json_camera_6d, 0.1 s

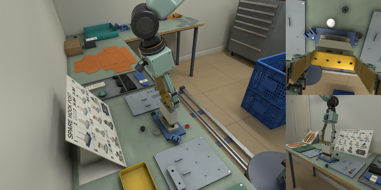R 110 5 746, 31 69 65, -35 -55 76, 113. Base. Camera 647, -8 -79 -61
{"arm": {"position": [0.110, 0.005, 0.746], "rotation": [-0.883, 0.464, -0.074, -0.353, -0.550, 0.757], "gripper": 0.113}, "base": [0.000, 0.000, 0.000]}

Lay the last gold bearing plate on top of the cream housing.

{"arm": {"position": [0.110, 0.011, 0.750], "rotation": [-0.882, 0.465, -0.074, -0.353, -0.550, 0.757], "gripper": 0.106}, "base": [0.000, 0.000, 0.000]}
